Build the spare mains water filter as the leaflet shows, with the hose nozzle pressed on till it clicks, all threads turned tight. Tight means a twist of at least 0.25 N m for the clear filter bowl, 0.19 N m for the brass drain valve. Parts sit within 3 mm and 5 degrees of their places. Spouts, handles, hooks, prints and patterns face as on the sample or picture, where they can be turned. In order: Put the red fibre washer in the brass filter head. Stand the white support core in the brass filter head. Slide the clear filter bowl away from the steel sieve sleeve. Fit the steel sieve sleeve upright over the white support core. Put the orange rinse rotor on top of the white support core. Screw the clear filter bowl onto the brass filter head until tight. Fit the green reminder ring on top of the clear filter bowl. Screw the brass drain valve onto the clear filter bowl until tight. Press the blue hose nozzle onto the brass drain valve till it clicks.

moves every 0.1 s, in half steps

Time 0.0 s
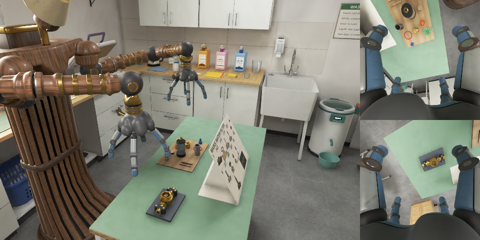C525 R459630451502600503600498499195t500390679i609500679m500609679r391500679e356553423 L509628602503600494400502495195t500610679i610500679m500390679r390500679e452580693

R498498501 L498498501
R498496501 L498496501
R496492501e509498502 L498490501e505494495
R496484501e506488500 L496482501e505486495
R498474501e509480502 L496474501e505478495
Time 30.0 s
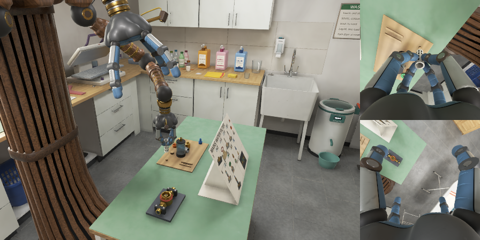C525 R473547419530594485450503414195t500390679i609500679m500609679r391500679e358477384 L479672546500600500436500423018t500518679i519500679m500480679r481500679e448583643

L502482396501526502500e554492405
L504492389500528500500e548492398
L502496392499528498500e543488396
L501496394498530499500e538484395
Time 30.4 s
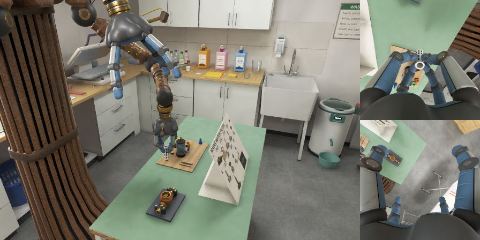C525 R474547419530594485450503414195t500390679i609500679m500609679r391500679e358477384 L480670522499600501422500438018t500518679i519500679m500480679r481500679e458581622

L501494394498532499500e534482394
L502494396498532499500e527482391
L503496396498530499500e520480389
L503496396498530501500e514478387
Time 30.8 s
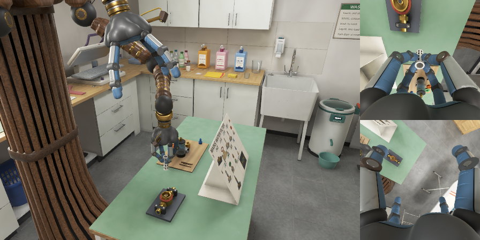C525 R473547419530594485450503414195t500390679i609500679m500609679r391500679e357477384 L481669501499600501410500455018t500518679i519500679m500480679r481500679e464577599

L503496396498528499500e507476386
L503496396498526499500e499474386
L503496396498522499500e490476383
L504500404498518499500e481478387
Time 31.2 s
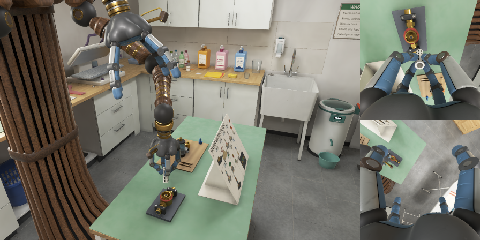C525 R473547419530594485450503414195t500390679i609500679m500609679r391500679e357477384 L482669475499600501403499477018t500518679i519500679m500480679r481500679e464571573

L501516434498514499500
L502528468498508499500
L502520493
L501506504
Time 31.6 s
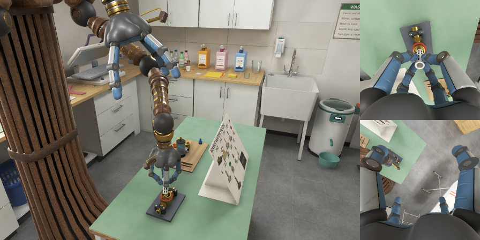C525 R473547418530594485450503414195t500390679i609500679m500609679r391500679e358476384 L482673464499600502401499483018t500518679i519500679m500480679r481500679e460570561

L500500506498500499500
hold
hold
L499498502
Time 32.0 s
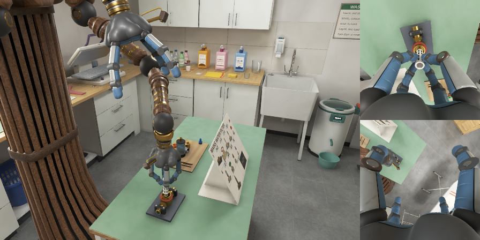C525 R473547419530594485450503414195t500390679i609500679m500609679r391500679e358476384 L482674464500600500401500483018t500518679i519500679m500480679r481500679e460570562

L499500502
L499504504499500498500i483501490m501518490r518499490
L499506504
L499508504
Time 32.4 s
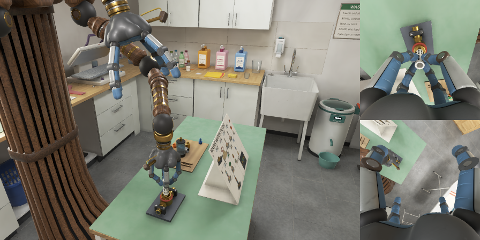C525 R473547419530594485450503414195t500390679i609500679m500609679r391500679e358476384 L482675464500600500401500484018t500518679i519500679m500480679r481500679e460571562

L499508502
L499508502
L499506502
L499506502
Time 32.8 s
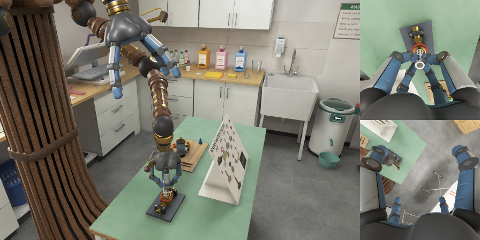C525 R473547419530594485450503414195t500390679i609500679m500609679r391500679e358476384 L482677464500600500401500483018t500518679i519500679m500480679r481500679e459572561

L499508502
L499508504
L499506504
L499506504
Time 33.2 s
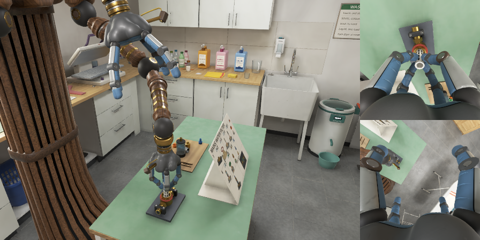C525 R473547419530594485450503414195t500390679i609500679m500609679r391500679e358476384 L482679464500600500401500483018t500518679i519500679m500480679r481500679e458573560

L497506503
L497502503
hold
hold
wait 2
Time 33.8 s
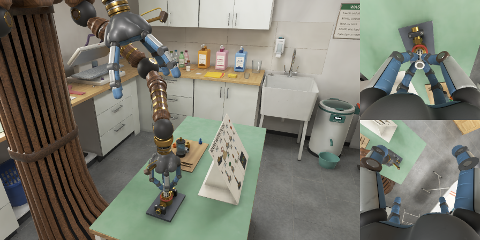C525 R473547419530594485450503414195t500390679i609500679m500609679r391500679e358476384 L482680464500600500401500483018t500518679i519500679m500480679r481500679e458573560

L497496505
hold
hold
hold
Lt500494497i491500496m500509495r509500495
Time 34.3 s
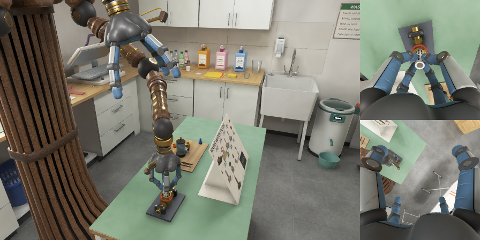C525 R473547419530594485450503414195t500390679i609500679m500609679r391500679e358476384 L482680464500600500401500483018t500518679i519500679m500480679r481500679e458573560

Lt500501500i499500500m500501500r501500500
Li501500500m500499500r499500500
Lt500501500i501500500m500499500r499500500
Lt500502499i502500499m500498499r498500499
Lt500503499i502500499m500498499r497500499
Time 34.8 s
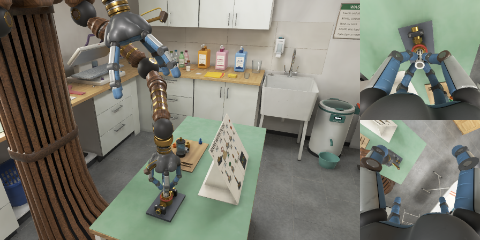C525 R473547419530594485450503414195t500390679i609500679m500609679r391500679e358476384 L482680464500600500401500483024t500521679i522500679m500477679r478500679e458573560

Lt500509499i509500499m500491499r492500499
Lt500511500i511500500m500490500r490500500
Li509500501m500492501
Lm500496501
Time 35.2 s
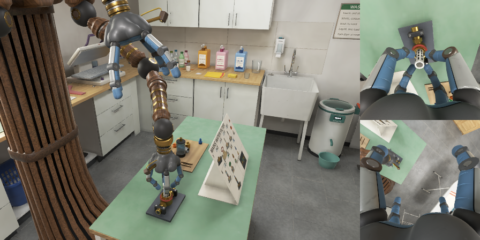C525 R473547419530594485450503414195t500390679i609500679m500609679r391500679e358476384 L482680464500600500401500483044t500532679i531500679m500468679r469500679e458573560

hold
hold
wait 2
L499486504
L497464505e513484503
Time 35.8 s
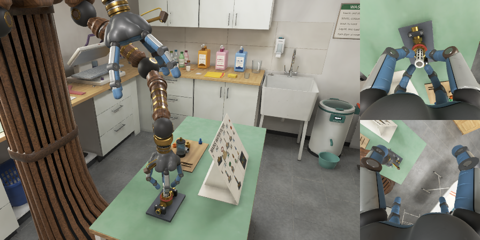C525 R473547419530594485450503414195t500390679i609500679m500609679r391500679e358476384 L482678465500600500401500483045t500532679i532500679m500468679r468500679e458573561

L501442510497498495500e526480526
L506424523491496488500e536482559
L512430544487494481500e535490586
L521454565483492475500e524506605
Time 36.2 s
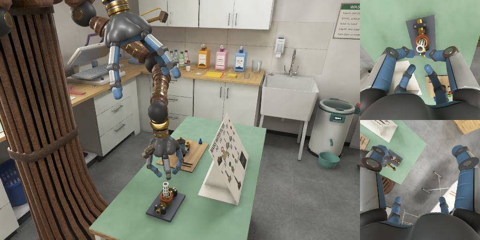C525 R473547419530594485450503414195t500390679i609500679m500609679r391500679e358476384 L484664470512599493403510480045t500532679i532500679m500468679r468500679e466569575

L526484576481490474500e509520613
L527506580478490473500e495530613
L528516582478490473500e482534612
L526518584479488475500e471538611
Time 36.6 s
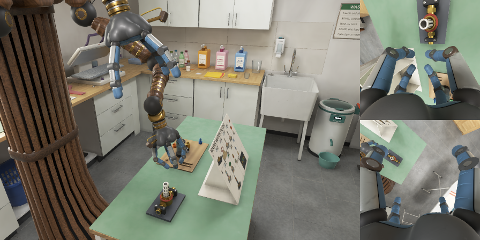C525 R473547419531594485450503414195t500390679i609500679m500609679r391500679e357476384 L492665487533592479408526469045t500532679i532500679m500468679r468500679e465575601

L530520589477486477500e461538612
L533522595478486479500e453536612
L536520598481486484500e453528603
L537520600486484493500e458518592
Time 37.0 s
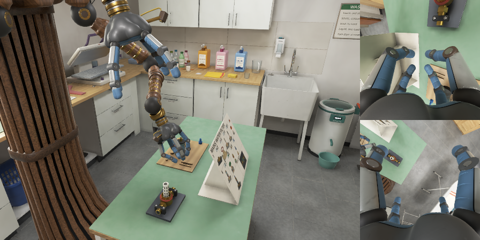C525 R473547419531594485450503414195t500390679i609500679m500609679r391500679e357477384 L499668504546583470415532457045t500532679i532500679m500468679r468500679e455583626

L539522599490484503500e467504577
L540520597495486512500e483486562
L540518597501486518500e502472547
L540518595507484525500e519460532
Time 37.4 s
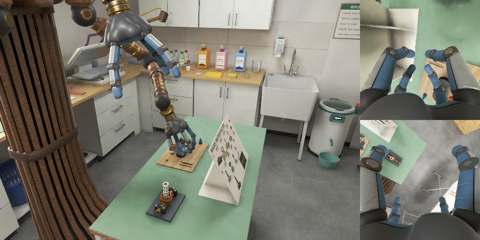C525 R473547419530594485450503414195t500390679i609500679m500609679r391500679e357477384 L508674528542587473419522445045t500532679i532500679m500468679r468500679e451581642

L540516589512484528500e531454515
L538514581513486532500e537452500
L535514576515490533500e541456489
L534512574517490533500e540462479
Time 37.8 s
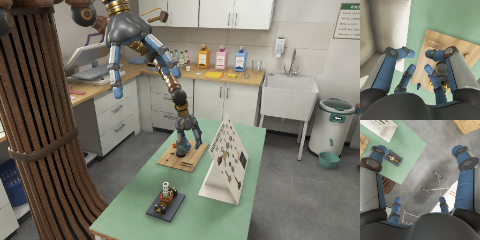C525 R474547419530594485450503414195t500390679i609500679m500609679r391500679e358477384 L515678544526595483421511439045t500532679i532500679m500468679r468500679e457571644

L532512574518490530500e537468469
L534512574518490530500e533474462
L531512570517492526500e527484462
L524510558511494518500e518492473
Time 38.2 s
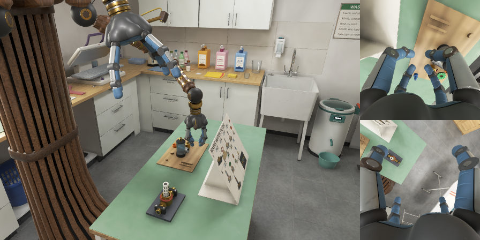C525 R474547419530594485450503414195t500390679i609500679m500609679r391500679e357477384 L523681562503600498425501434045t500532679i532500679m500468679r468500679e463566639

L515506540506498509500
L506502521
hold
hold
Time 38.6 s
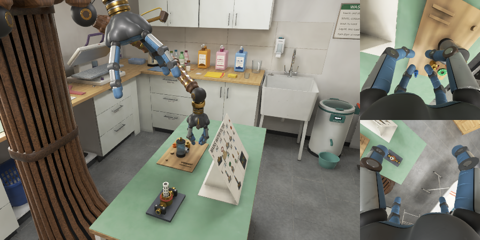C525 R473547419530594485450503414195t500390679i609500679m500609679r391500679e357477384 L524682566500600500425500434045t500532679i532500679m500468679r468500679e464565639

hold
hold
hold
L498500499
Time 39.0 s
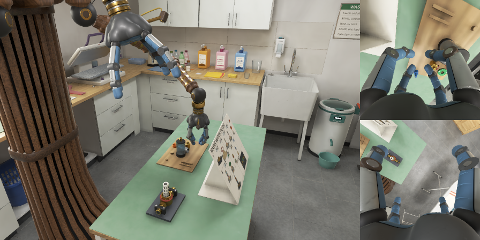C525 R474547419530594485450503414195t500390679i609500679m500609679r391500679e357477384 L524682566501600500425500434045t500532679i532500679m500468679r468500679e464565639

hold
hold
hold
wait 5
L495504503496494501500t500503500i503500500m500497500r497500500
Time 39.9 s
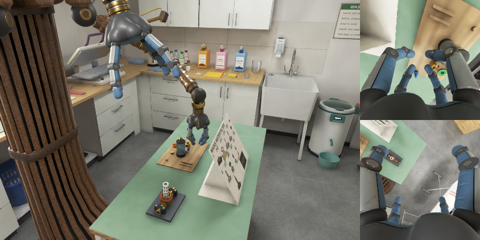C525 R473547419530594485450503414195t500390679i609500679m500609679r391500679e357477384 L524682565501600500425500434045t500532679i532500679m500468679r468500679e464565638

L489508507490486503500
L486512510484478502500r497500500
L486512510480474501500
L485514512478474504500
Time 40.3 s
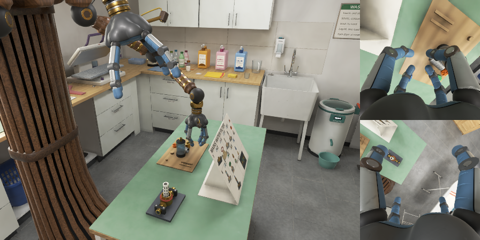C525 R473547419530594485450503414195t500390679i609500679m500609679r391500679e357477384 L522685567500599490436492424050t500535679i535500679m500465679r465500679e458570644

L486512510477472506500
L486514510477472508500e464530520
L484516510479474508500e465528517
L484516510483480507500
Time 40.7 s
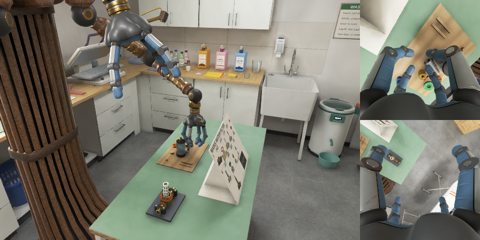C525 R473547419530594485450503414195t500390679i609500679m500609679r391500679e357477384 L519688568498596473453475415051t500535679i535500679m500465679r465500679e449577650

L484514508488488503500
L491506504494494502500
hold
L498498501
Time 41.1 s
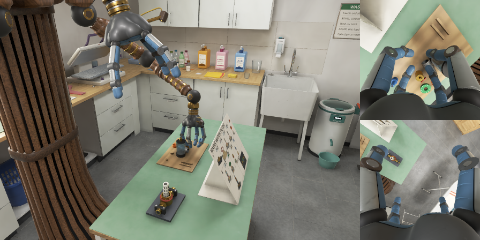C525 R473547419530594485450503414195t500390679i609500679m500609679r391500679e357477384 L518690569498595468459470414051t500535679i535500679m500465679r465500679e445580652

hold
L496500501
L490506503
L487514506
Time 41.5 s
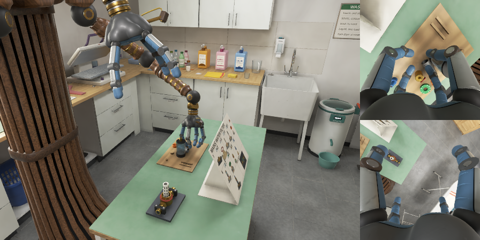C525 R474547419530594485450503414195t500390679i609500679m500609679r391500679e357477384 L517691569498595468459470414051t500535679i535500679m500465679r465500679e444580652

L489514505
L494512502
hold
hold
hold
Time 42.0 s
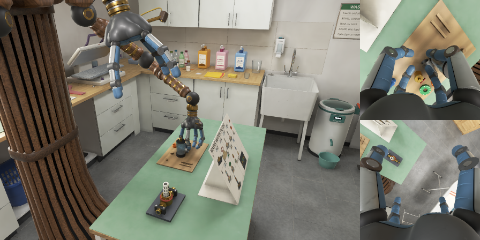C525 R473547419530594485450503414195t500390679i609500679m500609679r391500679e358477384 L516693570498595468459470414051t500535679i535500679m500465679r466500678e443582652

L503500495r498500501
L510500489
L513500486r498500502
L515500486r497500502
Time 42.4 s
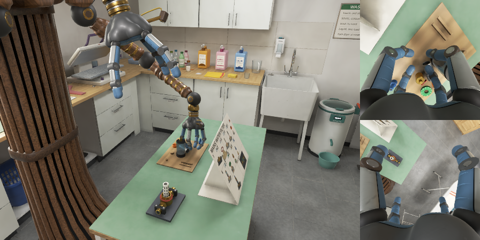C525 R473547419530594485450503414195t500390679i609500679m500609679r391500679e358477384 L518694568498595468459470414051t500535679i535500679m500465679r466500678e445582649

L513500486
L513500486
L513498488e521494476
L513498488
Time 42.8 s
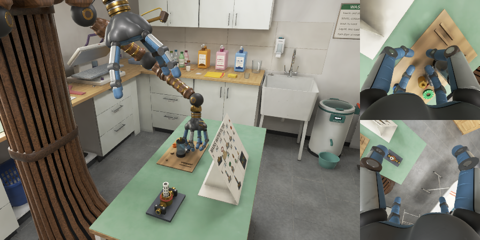C525 R473547419530594485450503414195t500390679i609500679m500609679r391500679e357477384 L522694565497595468459470414051t500535679i535500679m500465679r464500680e448581645

L513498488r500500499
L511498489r501500499
R496498501 L507498494
hold
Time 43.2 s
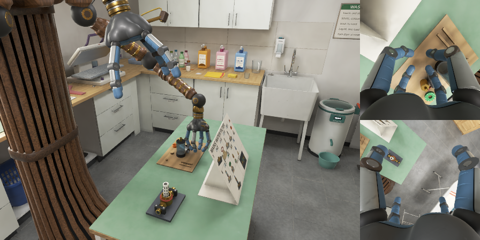C525 R473547419530594485450503414195t500390679i609500679m500609679r391500679e357477384 L524694563498595468459470414051t500535679i535500679m500465679r464500679e450581642

hold
hold
hold
L498480501502502499500t500503500i503500500m500497500r498500500
L498458501505506497500t500508500i508500500m500492500r493500500
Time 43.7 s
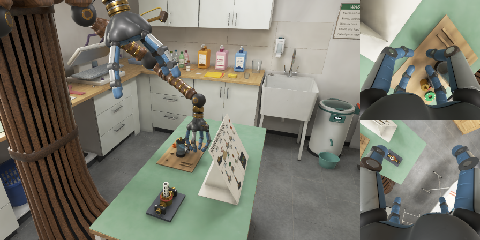C525 R473547419530594485450503414195t500390679i609500679m500609679r391500679e357477384 L524692563498595468458470414051t500536679i535500679m500465679r464500679e451580643

L498432501511512495500t500507500e525460516
L494416500515516494500e534444520
L482412501517520495500e536440517
L465418501519524495500
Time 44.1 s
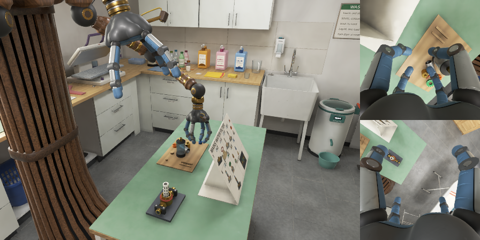C525 R473547419530594485450503414195t500390679i609500679m500609679r391500679e357477384 L523676563499598478447481417066t500543679i543500679m500457679r458500679e455570649

L442436501522526496500
L424458502522524498500e517462510
L414476502520522499500e512472507
L414490504516520500500e507484504
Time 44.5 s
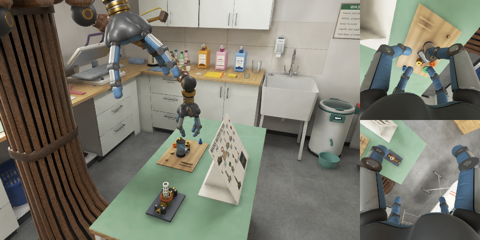C525 R473547419530594485450503414195t500390679i609500679m500609679r391500679e357476384 L508666564501600494433496426066t500543679i543500679m500457679r457500679e458561654

L439510504513512501500e505500495
L468524504506506500500e505508486
L488520501502504501500e505508486
hold
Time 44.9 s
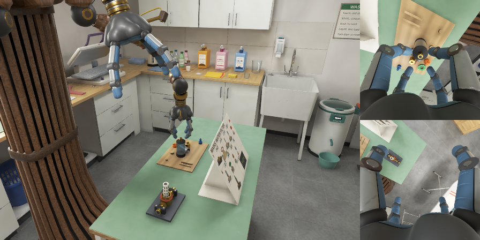C525 R473547419530594485450503414195t500390679i609500679m500609679r391500679e357477384 L500669565501600500428500431066t500543679i543500679m500457679r457500679e458561654

L498500501
hold
hold
hold
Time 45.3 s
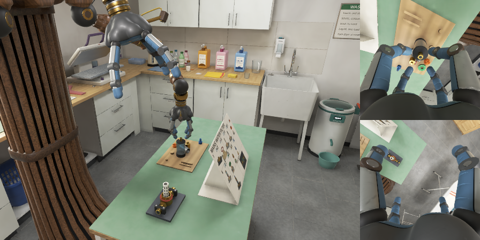C525 R473547419530594485450503414195t500390679i609500679m500609679r391500679e357477384 L500670565500600500428500431066t500543679i543500679m500457679r457500679e458561653

hold
L498498501
hold
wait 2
L496514501
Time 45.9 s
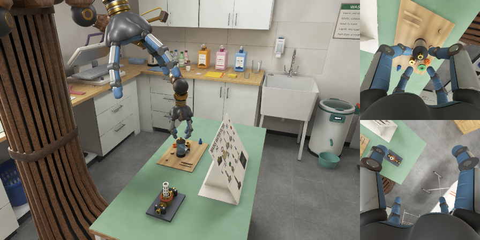C525 R473547419530594485450503414195t500390679i609500679m500609679r391500679e357477384 L500670564500600500428500431066t500543679i543500679m500457679r457500679e458561653

L496532499
L496546499
L498550501e500524475
L498542501500500500500
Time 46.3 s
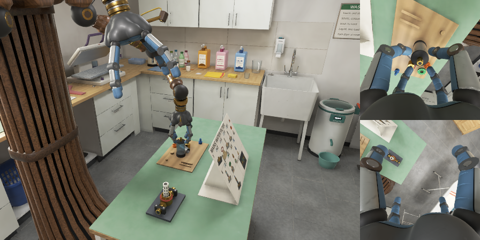C525 R473547419530594485450503414195t500390679i609500679m500609679r391500679e357477384 L500679564500600500428500431066t500543679i543500679m500457679r457500679e457566650

L496528501
L496514501
hold
L499498502
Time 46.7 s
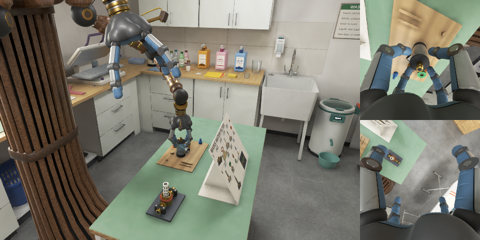C525 R473547419530594485450503414195t500390679i609500679m500609679r391500679e357477384 L499683564500600500428500431066t500543679i543500679m500457679r457500679e456568649

hold
hold
hold
Lt500496500i494500500m500505500r505500500
hold
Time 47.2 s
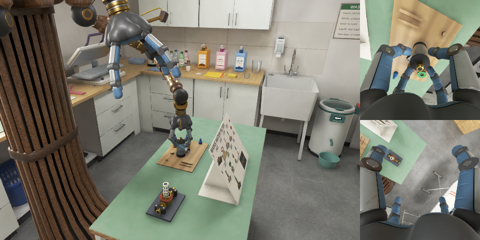C525 R473547419530594485450503414195t500390679i609500679m500609679r391500679e357477384 L500683564500600500428500431062t500541679i541500679m500459679r459500679e456568649

Lt500496500i494500500m500505500r505500500
Lt500496501i494500500m500505500r505500500
Lt500496501i494500500m500505500r505500500
Lt500495500i497500500m500505500r505500500
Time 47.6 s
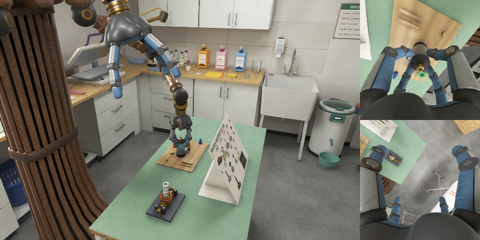C525 R473547419530594485450503414195t500390679i609500679m500609679r391500679e357477384 L499683564500600500428500431053t500537679i535500680m500464679r464500679e456568649

Lt500494500i500500499m500505500r502500500
Lt500496498i494500497m500504498r505500498
Lt500491496i485500494m500512495r512500495
Lt500487493i478500490m500520490r520500490
L496492499t500485493i477500490m500522490r522500490
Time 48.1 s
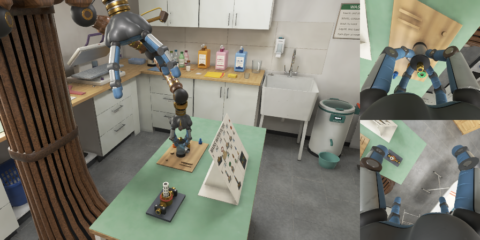C525 R473547419530594485450503414195t500390679i609500679m500609679r391500679e357477384 L499683564500600500428500431048t500534679i533500679m500466679r466500679e456568649

L494480493
L487478481
L476488463m501521490e512502474
L466496451e513508463
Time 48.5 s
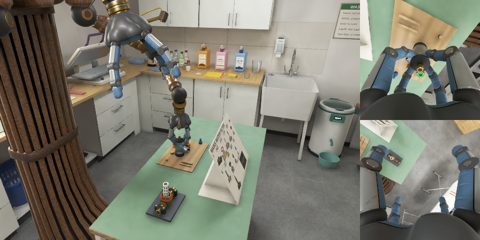C525 R473547419530594485450503414195t500390679i609500679m500609679r391500679e357477384 L497680560500600500428500431047t500533679i533500679m500466679r466500679e457568648

L463498446e512514460
L466500449e511516462
L470504456e507516463
L480510472e503514472
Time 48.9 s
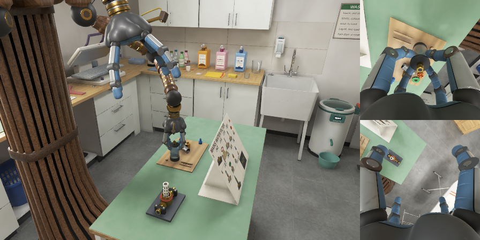C525 R473547419530594485450503414195t500390679i609500679m500609679r391500679e357477384 L491680550500600500428500431047t500533679i533500679m500466679r466500679e459571641

L489514489
L496512501
hold
hold
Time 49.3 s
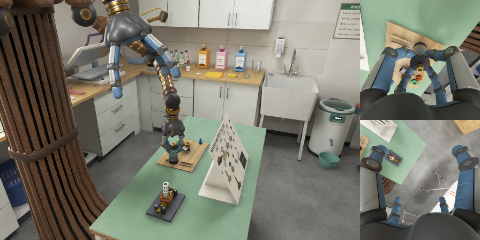C525 R473547419530594485450503414195t500390679i609500679m500609679r391500679e357477384 L489683547500600500428500431047t500533679i533500679m500466679r466500679e459572639

hold
L498498501
Lt500493497i489500496m501511496r511500496
Lt500501500i499500500m500501500r501500500
Li501500500m500499500r499500500
Lt500501500i501500500m500498500r498500500
Lt500501499i502500499m500498499r498500499
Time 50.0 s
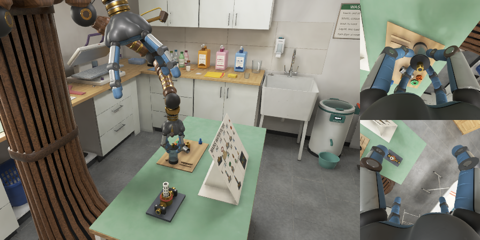C525 R473547419530594485450503414195t500390679i609500679m500609679r391500679e357477384 L489683547500600500428500431052t500536679i535500679m500464679r464500679e459572639

Lt500502499i502500499m500498499r498500499
Lt500505500i506500500m500495500r495500500
Li505500500r496500500
hold
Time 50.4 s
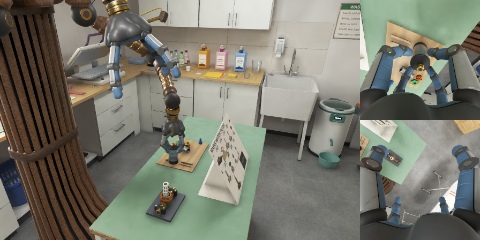C525 R473547419530594485450503414195t500390679i609500679m500609679r391500679e357477384 L489683547500600500428500431061t500540679i540500679m500460679r460500679e459572639

Lr499500500
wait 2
L499488502
L499468502
L504444507e513474511
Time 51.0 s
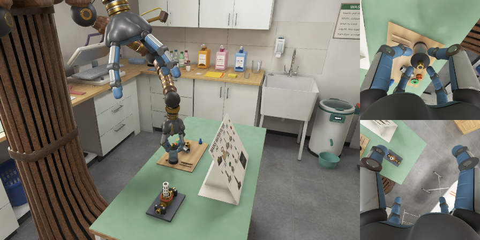C525 R473547419530594485450503414195t500390679i609500679m500609679r391500679e357477384 L489680547500600500428500431062t500541679i541500679m500459679r459500679e459571640

L510424516e518460520
L526424535500502500500e514454529
L541444555500504500500e505458536
L552472571501504502500e498468538
